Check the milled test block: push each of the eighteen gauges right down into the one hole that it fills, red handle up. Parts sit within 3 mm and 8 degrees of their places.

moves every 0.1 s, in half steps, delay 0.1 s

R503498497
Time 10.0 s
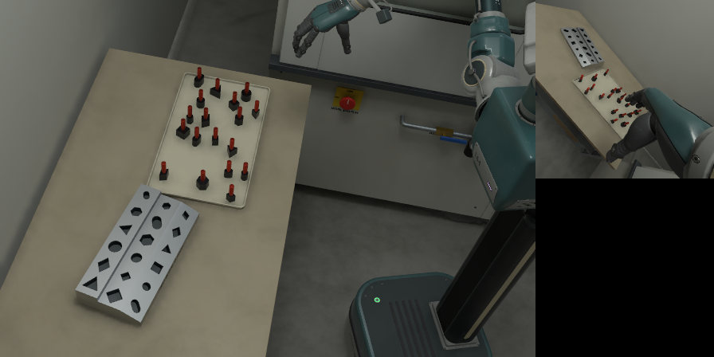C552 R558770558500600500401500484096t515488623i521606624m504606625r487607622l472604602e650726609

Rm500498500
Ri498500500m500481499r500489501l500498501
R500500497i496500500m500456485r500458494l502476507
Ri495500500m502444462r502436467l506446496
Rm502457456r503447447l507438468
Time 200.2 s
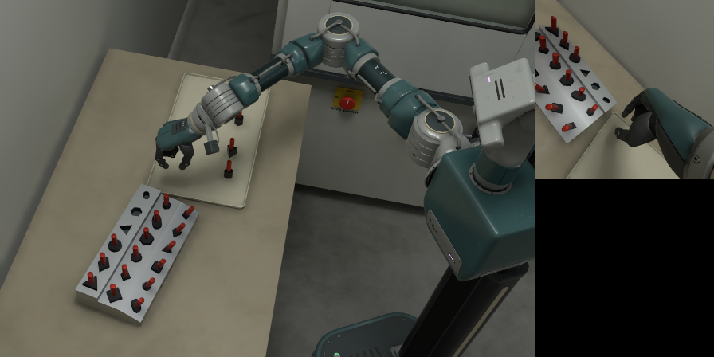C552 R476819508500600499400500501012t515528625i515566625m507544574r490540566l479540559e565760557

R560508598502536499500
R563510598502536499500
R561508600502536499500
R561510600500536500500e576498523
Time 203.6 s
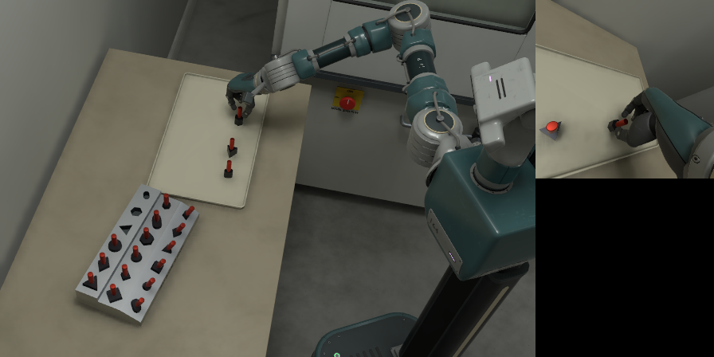C552 R513837569499600500423499564012t515528625i515566625m507544574r490540566l479540559e609758570

hold
hold
hold
R502498499
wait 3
Rt500506500i500496500
hold
Rt500506500i500496500
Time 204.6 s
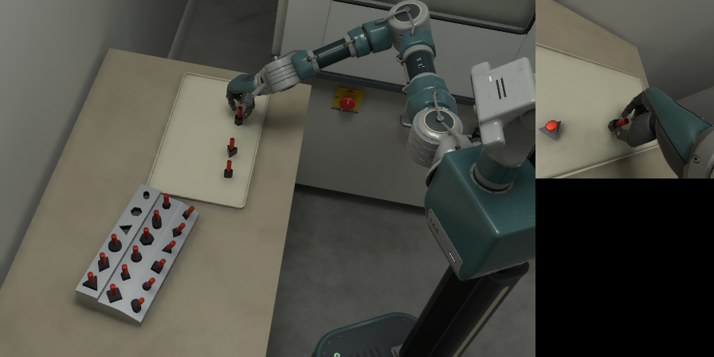C552 R513838569499600500423499564010t515529625i515565625m507544574r490540566l479540559e609758570

Rt500505500i500495500
Rt500506499
Ri501495500
Rt500502499i500498499
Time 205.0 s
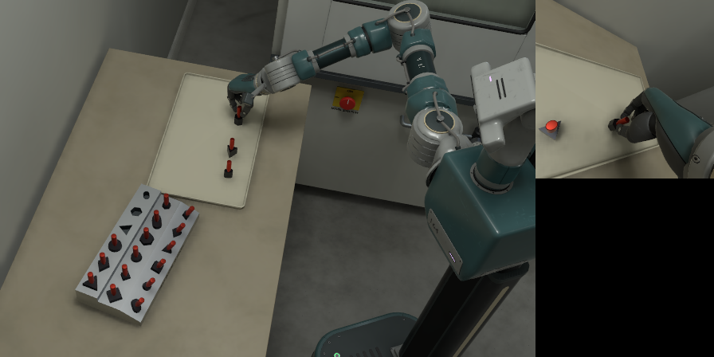C552 R513838569499600500423499564002t515535625i515560626m507544574r490540566l479540559e609758570

Rt501506498i501494498m500500498r500500498l500500499
R502496499m500500497r500500497l500500497
R502490499
R502482496m500500497r500500497
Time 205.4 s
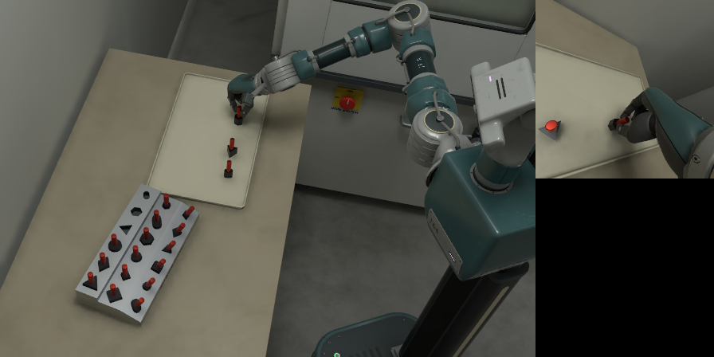C552 R513838569499600500423499564000t515536624i516559625m507544573r490540564l479540558e609758570

R499476493m500500497r500500497l500500498
R492476484m500500497l500500498
R480478467
R466482445500496500500m500500497r500501498l500501498e462512501
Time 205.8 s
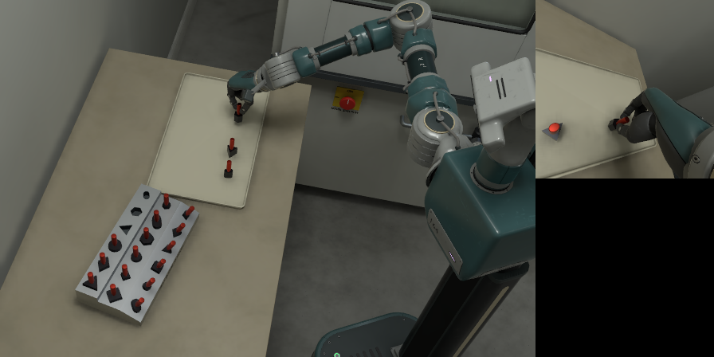C552 R512834568499600500423499564000t515536624i516559625m507544569r490540561l478540555e609758570

R453482427501492502500
R446482415502488499500
R441482409502484499500
R437482404500480500500
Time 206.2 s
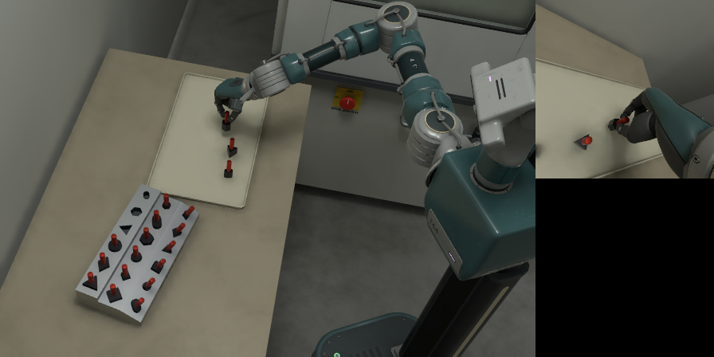C552 R503830555499600500420499560000t515536624i516559625m507544567r490541559l478541553e599759569

R436482403500478500500
R437480402500478500500
R437480402500478500500
R437480402498480501500
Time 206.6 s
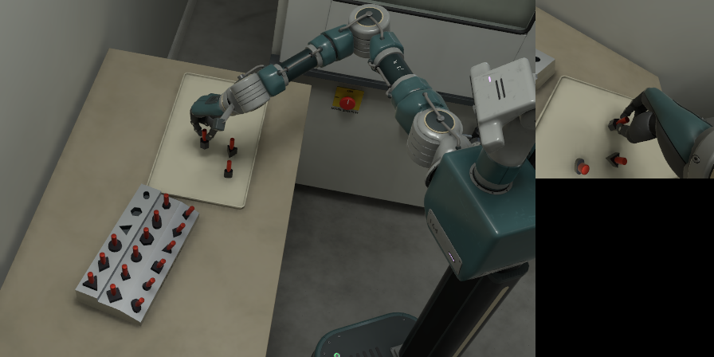C552 R490827535499600500412499547000t515536624i516559625m507544566r490541559l478541553e583760565

R438482403498480501500
R438482403500478500500e420498457
R438482403500478500500e422494453
R437480402500478503500e423494444
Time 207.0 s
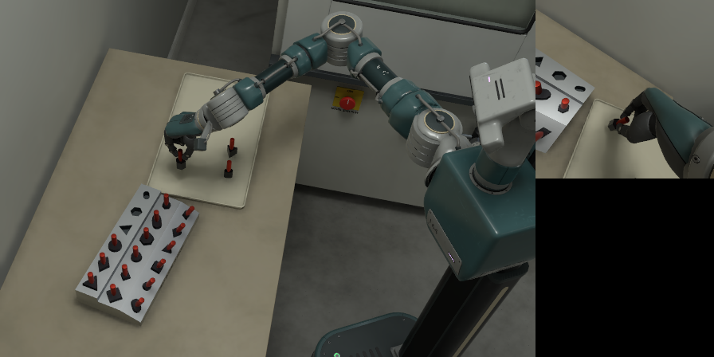C552 R476824515500600500406500534000t515536624i516559625m507544566r490541559l478541553e566761557

R438482403498480501500e425496440
R442484408500482500500
R447486417500488500500
R457488429500492503500
